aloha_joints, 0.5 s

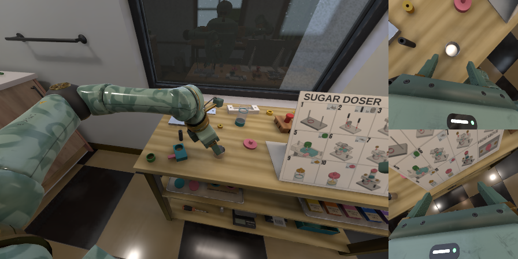R joints 106 76 -63 133 123 -117 -81, 470 -327 215, 49 -3 -87, -9 -100 -1, 110. L joints 103 42 -88 118 99 -80 -125, 525 85 89, 30 -33 -89, -73 -69 1, 69. Torso joints 198. Base. Camera 209 30 437, 69 28 -67, 37 -93 0
[1.806, 0.730, -1.540, 2.061, 1.721, -1.398, -2.181, 0.63, 1.853, 1.332, -1.103, 2.324, 2.150, -2.049, -1.410, 1.00, 0.198, 0.000, 0.000, 0.000]

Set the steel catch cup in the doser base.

[1.790, 0.690, -1.551, 2.018, 1.683, -1.393, -2.148, 0.63, 1.853, 1.332, -1.103, 2.322, 2.149, -2.047, -1.413, 1.00, 0.198, 0.000, 0.000, 0.000]
